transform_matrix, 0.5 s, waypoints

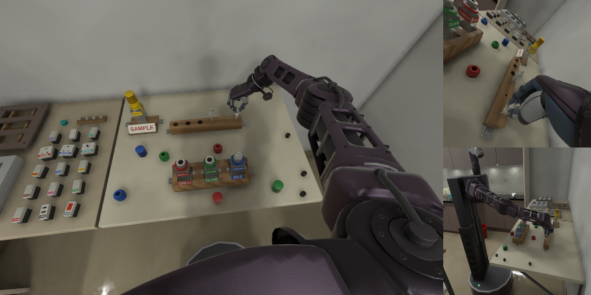R 599 -251 107, 0 0 -100, 41 91 0, 7, tips 12 28 104, 20 46 105, 6 50 105, -8 34 54, -18 33 49. Base. Head -19 58. Camera 117 -25 659, 51 -17 -84, -32 -95 0
matrix: -0.910 0.414 -0.002 0.599 0.414 0.910 0.002 -0.251 0.003 0.001 -1.000 0.107; gripper: 0.007; thumb: 0.012 0.028 0.104; index: 0.020 0.046 0.105; middle: 0.006 0.050 0.105; ring: -0.008 0.034 0.054; little: -0.018 0.033 0.049
base: 0.000 0.000 0.000
head: -0.325 1.004

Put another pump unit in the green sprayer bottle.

matrix: -0.950 0.312 -0.005 0.596 0.312 0.950 0.004 -0.248 0.005 0.002 -1.000 0.184; gripper: 0.000; thumb: 0.014 0.041 0.100; index: 0.018 0.040 0.102; middle: 0.005 0.044 0.102; ring: -0.008 0.033 0.050; little: -0.017 0.033 0.045
head: -0.323 1.005
